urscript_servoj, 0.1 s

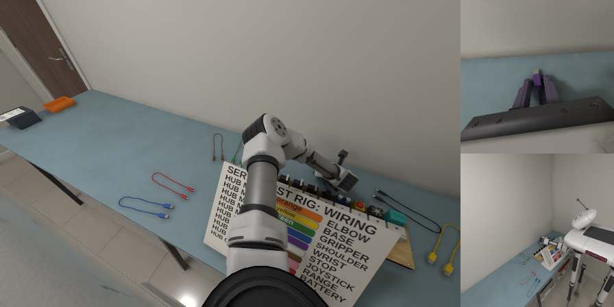R joints -22 98 126 93 -36 -62 65, 906 -102 15, 77 19 -61, 24 -97 -1, 26. Torso joints 669. Base. Camera 243 36 643, 63 31 -71, 44 -90 0
servoj([-0.3859, 1.7153, 2.1987, 1.6272, -0.6290, -1.0794, 1.1395])
rq_move(195)
set_torso([0.669])
set_base([0.000, 0.000, 0.0000])

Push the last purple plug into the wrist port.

servoj([-0.3878, 1.7159, 2.1992, 1.6281, -0.6263, -1.0746, 1.1411])
rq_move(255)
